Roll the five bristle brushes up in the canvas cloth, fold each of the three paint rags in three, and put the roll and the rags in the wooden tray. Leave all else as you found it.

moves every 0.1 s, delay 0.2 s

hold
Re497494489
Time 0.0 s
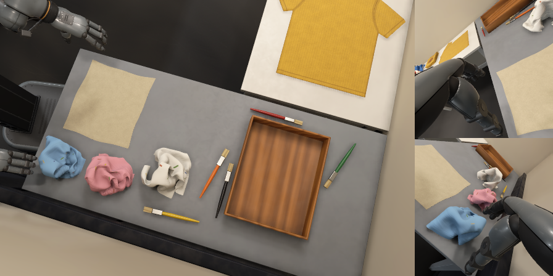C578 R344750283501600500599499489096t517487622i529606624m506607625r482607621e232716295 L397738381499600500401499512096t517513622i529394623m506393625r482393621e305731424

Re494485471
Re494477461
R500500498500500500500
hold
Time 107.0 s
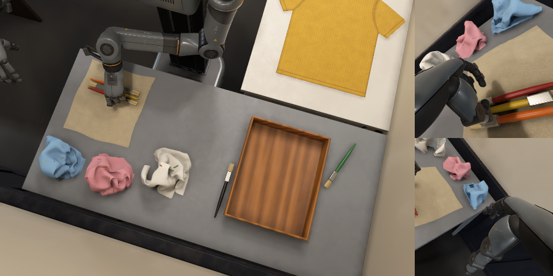C578 R340740362500600500515500401096t517487622i529606623m506607625r482607621e368728459 L416778349499600500502500600014t517475608i526432609m506456575r487460567e504746387

L542489478500495499500e530501497
L543490478500495500500
L542490478500496500500
L542490478500496499500
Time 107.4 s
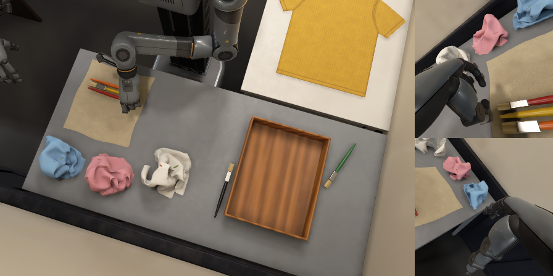C578 R340740362500600500515500401096t517487622i529606623m506607625r482607621e368728459 L430773341500600500497500600014t517475608i526432609m506456575r487460567e516747385

L542489477500495499500
L543489477500495500500e528494500
L543491478500495500500e529493500
L543492479500494499500e526493503
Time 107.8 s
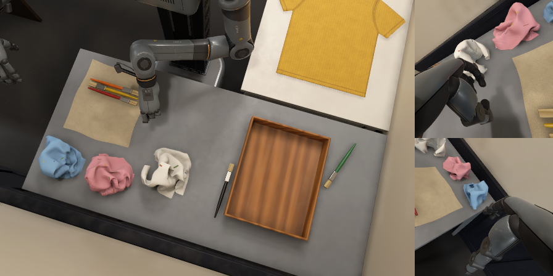C578 R340740362500600500515500401096t517487622i529606623m506607625r482607621e368728459 L452767330499600501489499599014t517475608i526432609m506456575r487460567e528746386

L543494480500493499500e523493506
L544496480499492500500e523492508
L545497481499490500500e521492509
L545498481500490499500
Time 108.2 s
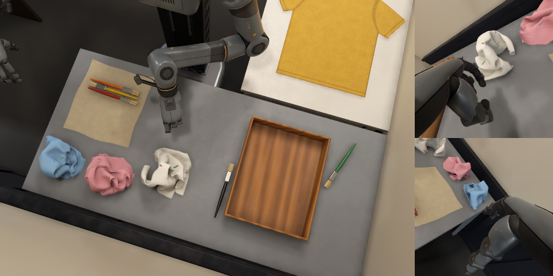C578 R340740362500600500515500401096t517487622i529606623m506607625r482607621e368728459 L471764321499600501480499598014t517475608i526432609m506456575r487460567e540742388

L545498481500490499500
L545499481500490500500
L545498481500490500500
L545498481499490499500e514492505
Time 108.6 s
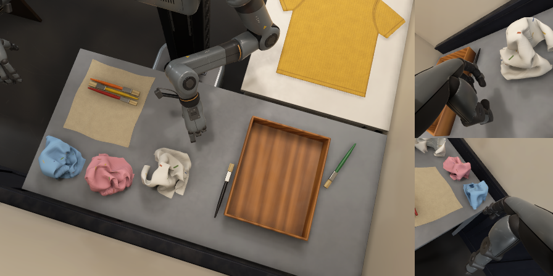C578 R340740362500600500515500401096t517487622i529606623m506607625r482607621e368728459 L491764313500600501465499594014t517475608i526432609m506456575r487460567e549739392

L546499482499490499500e513492503
L546498481500490500500e510494503
L545498481500490500500e508495501
L545498481500490499500e507495499
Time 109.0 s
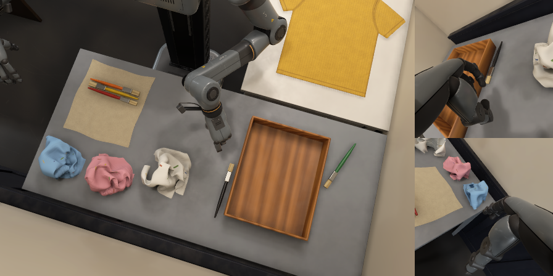C578 R340740362500600500515500401096t517487622i529606623m506607625r482607621e368728459 L511763305500600500452499587014t517475608i526432609m506456575r487460567e554736395

L546499482500490499500e507495499
L546499484499491500500
L546499487499491500500
L547500490500491499500
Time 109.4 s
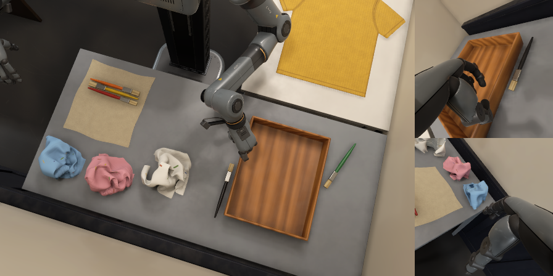C578 R340740362500600500515500401096t517487622i529606623m506607625r482607621e368728459 L532762297499600501439499579014t517475608i526432609m506456575r487460567e557734395

L548500491500491499500
L548500491500492499500e509493500
L549501491500492500500e510492498
L549501492499491500500
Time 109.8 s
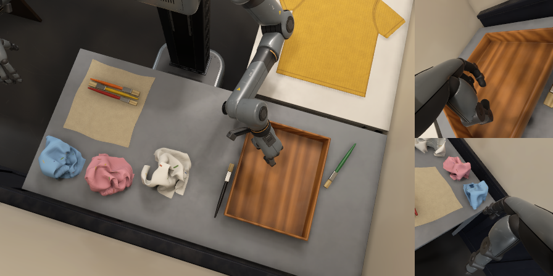C578 R340740362500600500515500401096t517487622i529606623m506607625r482607621e368728459 L553763293499600501429499570014t517475608i526432609m506456575r487460567e560732395

L548500491499491499500
L548500491500492499500
L548500491500492500500
L549500492500491499500e507492489
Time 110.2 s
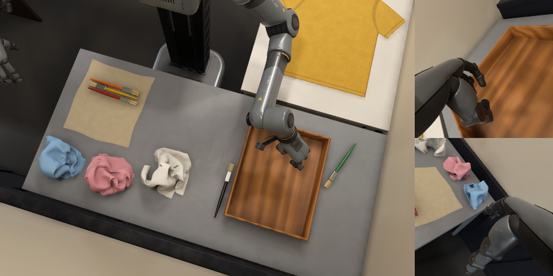C578 R340740362500600500515500401096t517487622i529606623m506607625r482607621e368728459 L574763289500600500420499561014t517475608i526432609m506456575r487460567e563729393

L548501492499491499500e508490487
L549501492499491499500
L547502492500492500500
L546504493500493500500
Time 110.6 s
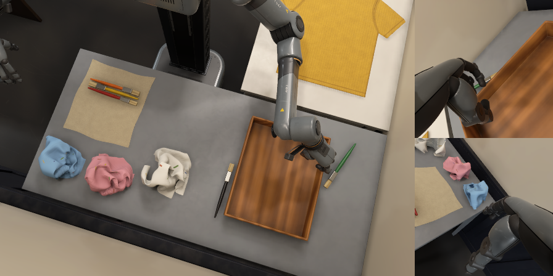C578 R340740362500600500515500401096t517487622i529606623m506607625r482607621e368728459 L596764285500600500413499550014t517475608i526432609m506456575r487460567e566726388

L544507495500494499500
L543509496499495499500
L537512497499496499500
L528517498500497499500
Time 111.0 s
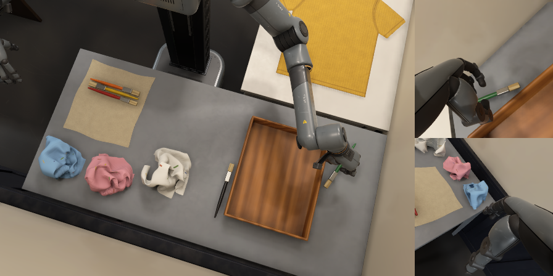C578 R340740362500600500515500401096t517487622i529606623m506607625r482607621e368728459 L616766283499600501409499540014t517475608i526432609m506456575r487460567e567722380

L517523498500498499500
L507528499
L501527500
L499520500
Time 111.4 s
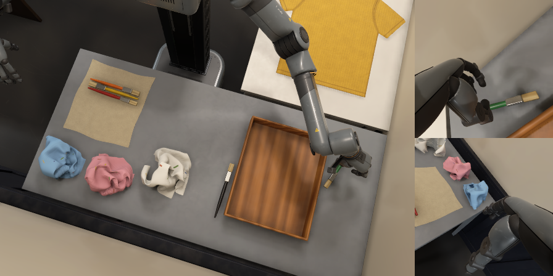C578 R340740362500600500515500401096t517487622i529606623m506607625r482607621e368728459 L627775282499600500407499537014t517475608i526432609m506456575r487460567e567720374

L499512500
hold
L500501500
hold
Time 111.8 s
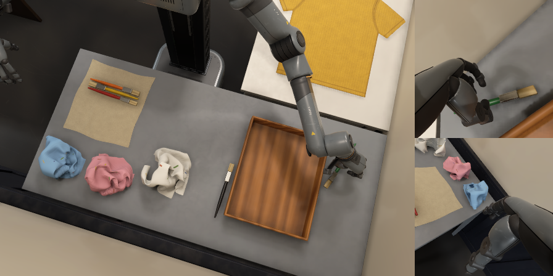C578 R340740362500600500515500401096t517487622i529606623m506607625r482607621e368728459 L627782282500600500407500537014t517475608i526432609m506456575r487460567e564722372

hold
L500503501
L500507501
L500511502
L500514502
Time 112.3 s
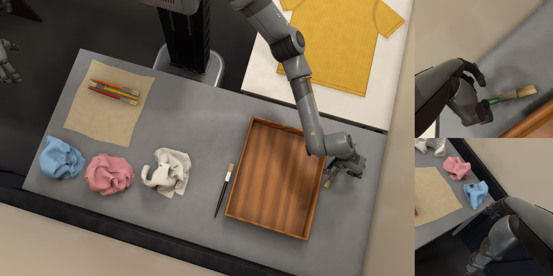C578 R340740362500600500515500401096t517487622i529606623m506607625r482607621e368728459 L627783282500600500407500537014t517475608i526432609m506456575r487460567e564722372

L499514502
L499513502
L500510501
L500507501
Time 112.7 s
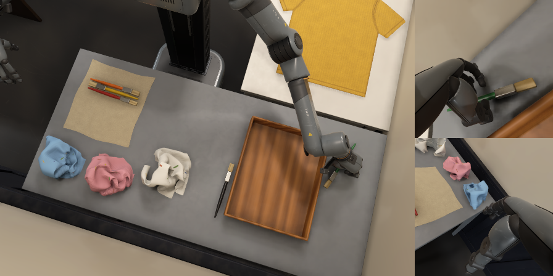C578 R340740362500600500515500401096t517487622i529606623m506607625r482607621e368728459 L627788283500600500407500537014t517475608i526432609m506456575r487460567e563723371

L500504500
L501503500
L500502500
hold
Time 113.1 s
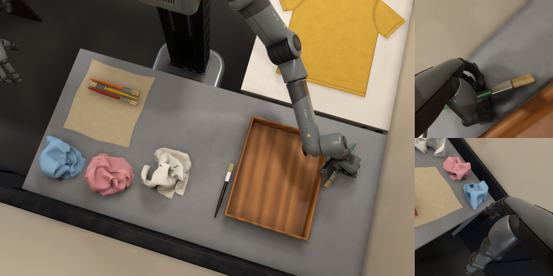C578 R340740362500600500515500401096t517487622i529606623m506607625r482607621e368728459 L627792284500600500407500537014t517475608i526432609m506456575r487460567e562723370

L500501500t500501500
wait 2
L500502500
L500503500
Lt500500501
hold
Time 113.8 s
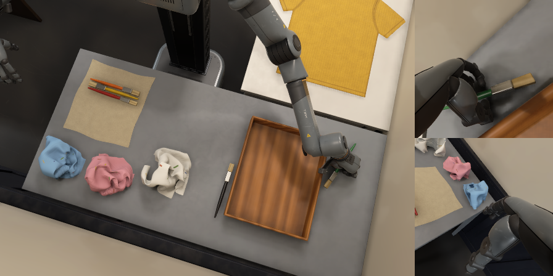C578 R340740362500600500515500401096t517487622i529606623m506607625r482607621e368728459 L627792283500600500407500537014t517475607i526433609m506456575r487460567e562723370

hold
Lt500495500i499505500
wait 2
Li499505500
hold
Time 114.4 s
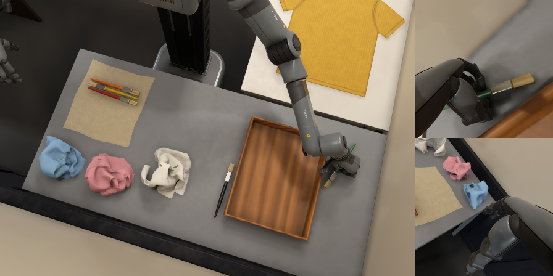C578 R340740362500600500515500401096t517487622i529606623m506607625r482607621e368728459 L627792283500600500407500537009t517472607i525437609m506456575r487460567e562723370

Lt500498501i499504501
Lt500498501i499504501
Lt500497500i499504500
Lt500497500i499505500
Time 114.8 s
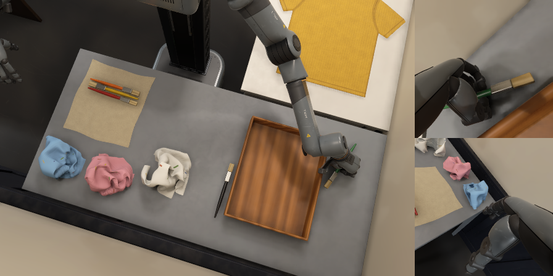C578 R340740363500600500515500401096t517487622i529606623m506607625r482607621e368728459 L627792283500600500407500537005t517470607i525441609m506456575r487460567e562723370

Lt501500500i500501499
L500504501t501498499i500503498m500500498r500500498
L500504501m500500497r500500497
Lt501496499i500504498m500500497
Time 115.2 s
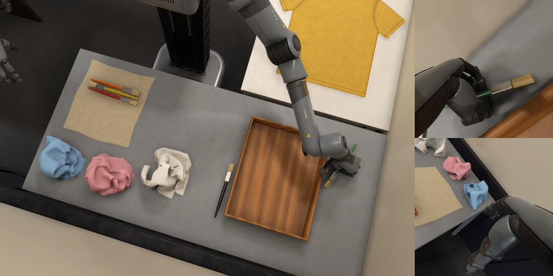C578 R340740363500600500515500401096t517487622i529606623m506607625r482607621e368728459 L627792283500600500407500537002t517469607i525444609m506456575r487460567e562723370

Li500504499m500500497r500500497
hold
Lm500500497r500500497
hold
L500502500m500500497r500500497
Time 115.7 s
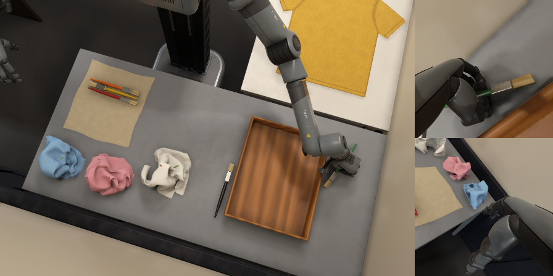C578 R340740363500600500515500401096t517487622i529606623m506607625r482607621e368728459 L627792283500600500407500537002t517468607i525444608m506456570r487460562e562723370

L500501501
L500498501t500497499m500500497r500499498
L500495500
L500491500e505497503
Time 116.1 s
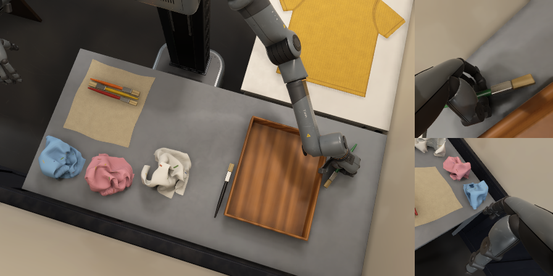C578 R340740362500600500515500401096t517487622i529606623m506607625r482607621e368728459 L627792284500600500407500537002t517468607i525444609m506456567r487460559e562723370

L500490500e506496504
L500491500
L500491500
L500491500
